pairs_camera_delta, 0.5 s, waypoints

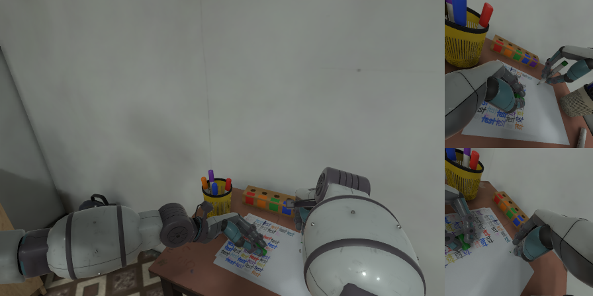R 234 226 714, 4 88 47, 5 -48 88, 3, tips 21 45 153, 34 67 154, 8 71 153. L 98 279 703, 80 60 -7, -26 23 -94, 4, tips 22 -45 154, 34 -67 154, 9 -72 155. Base. Camera 595, -2 -89 -45

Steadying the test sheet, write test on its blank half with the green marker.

R: position x=+5 y=-5 z=+5 rotation rx=+0.0 ry=+0.0 rz=+0.1 grip=-3 thumb thumb_x=+1 thumb_y=+9 thumb_z=-3 index index_x=-2 index_y=-4 index_z=-2 middle middle_x=+0 middle_y=-6 middle_z=-3 | L: position x=+0 y=+2 z=+1 rotation rx=-0.1 ry=-0.1 rz=+0.3 grip=-4 thumb thumb_x=+0 thumb_y=-11 thumb_z=-3 index index_x=-1 index_y=+3 index_z=-1 middle middle_x=-1 middle_y=+7 middle_z=-2 | base forward=+0 left=+0 turn_left=+0.0
